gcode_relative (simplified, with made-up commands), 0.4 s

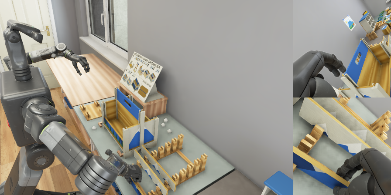R 340 -326 829, 1 0 -100, 100 0 1, 6, tips 15 35 125, 24 57 126, 7 57 125, -10 40 66, -21 39 60. L 334 355 1184, 25 -43 -87, -43 76 -50, 60, tips 15 -9 124, 24 -84 125, 6 -84 125, -10 -40 66, -21 -39 60. Base. Camera -3 -944 1719, 48 73 -49, 85 -53 4

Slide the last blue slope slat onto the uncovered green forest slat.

T1 G91 G1 X0.0 Y0.1 Z-0.3 A0.0 B0.0 C0.0 S0.0
T1 M100 (thumb) 2.0 16.4 -6.6
T1 M100 (index) -1.9 -9.4 -4.2
T1 M100 (middle) -0.5 -9.6 -3.9
T1 M100 (ring) 0.3 -0.1 -4.8
T1 M100 (little) 0.7 1.0 -4.7
T2 G91 G1 X0.0 Y0.0 Z0.0 A0.0 B0.0 C0.0 S59.4
